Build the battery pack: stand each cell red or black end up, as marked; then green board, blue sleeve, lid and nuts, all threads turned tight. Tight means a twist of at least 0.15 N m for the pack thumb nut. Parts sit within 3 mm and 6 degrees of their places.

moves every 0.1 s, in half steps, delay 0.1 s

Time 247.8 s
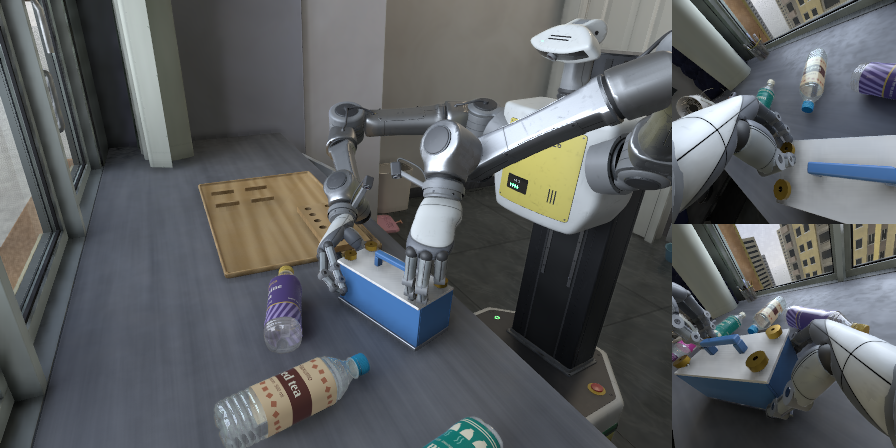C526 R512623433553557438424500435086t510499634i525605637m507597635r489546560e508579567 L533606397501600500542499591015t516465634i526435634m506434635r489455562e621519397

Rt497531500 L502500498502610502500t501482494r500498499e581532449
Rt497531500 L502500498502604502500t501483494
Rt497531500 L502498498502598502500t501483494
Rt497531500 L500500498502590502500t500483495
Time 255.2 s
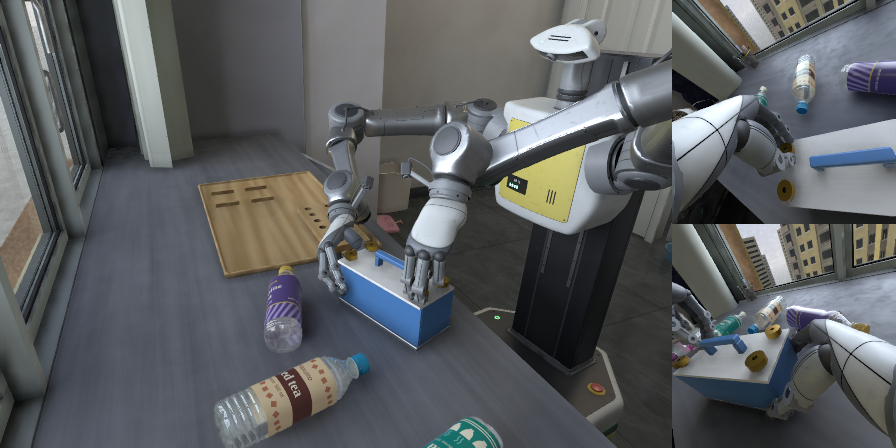C526 R512623433553557438424500435085t510499634i526603637m507597636r489546560e508578567 L534606397501600500554500584014t516465634i526436635m506433635r489455561e627521392

Rt494531499 L506498491500602502500t500484495e566528464
Rt494531499 L504500491502596502500t500484494
Rt494531499m500481498 L504500491502590500500t500484495m500509496
Rt494531499 L502498490500582502500t500484495e507526483
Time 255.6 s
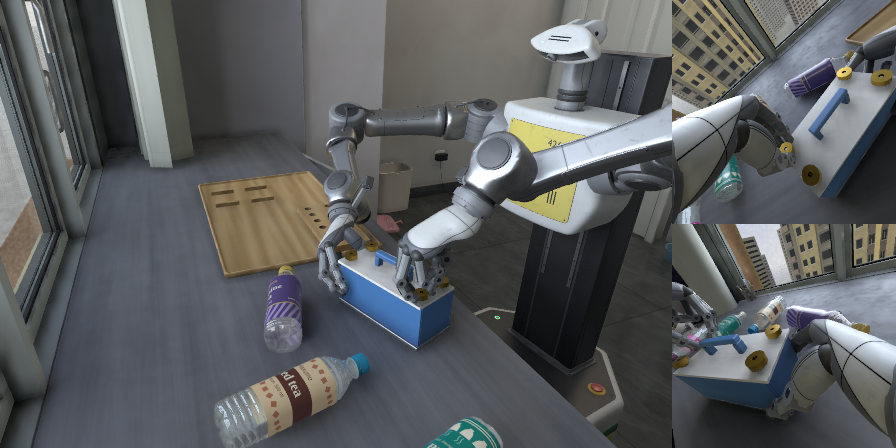C526 R512623433553558438424500435085t510499634i526603637m507597636r489546560e508578567 L534606397501600499597499523014t516465634i526436635m506433635r489453560e642526384

Rt494531499 L500498490500576502500t500485495i498507498e500558469
Rt493531499 L500500490500580500500t500484495e488592459
Rt493531499 L500500492502588500500t500484495e471606462
Rt493531499 L499498494502596500500t500484495
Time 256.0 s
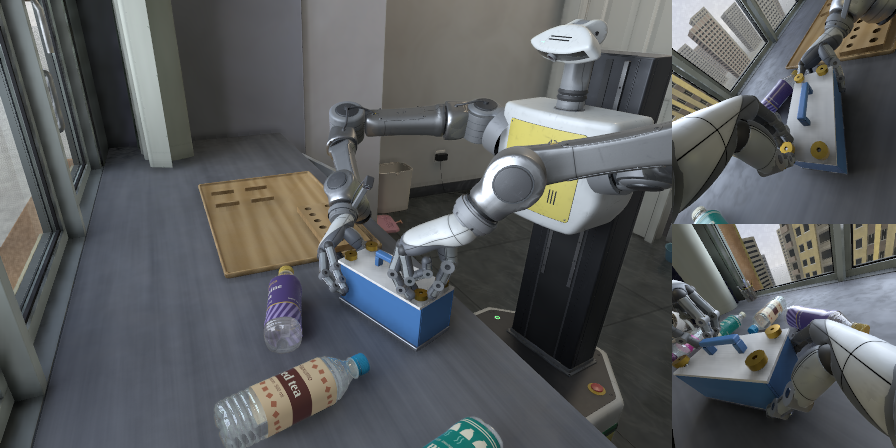C526 R512623433553558438424500435085t510500634i526603637m508598636r489546560e508578567 L534606397500600498594499465015t516465634i526435635m507433635r489453560e643537378

Rt493531499 L499498496502604500500t500484495
Rt493531499 L496498497502612498500t500485495e397558516
Rt493531499 L496498497500614498500t500485495
Rt493531499 L496500499500612498500t500485495e377536547
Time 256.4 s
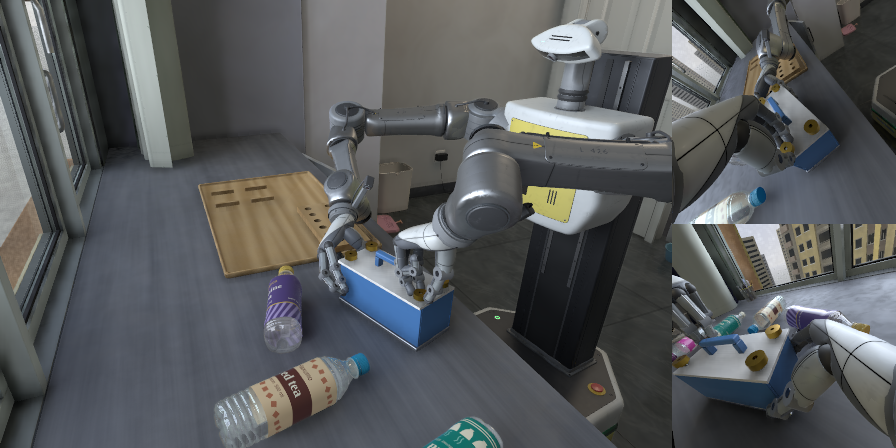C526 R512623432553558438424500435085t510500634i526603637m508598636r489546560e508578567 L534606396499600499544499410015t516464634i526435635m507432635r489453560e629552377

Rt493531499 L498500502500612498500t500485496e376520561
Rt493531499 L497498504500592498500t500486496m499511496
Rt493531499 L497498504500548498500t499486496e442502537
Rt493531499 L499498504498514498500t500485495
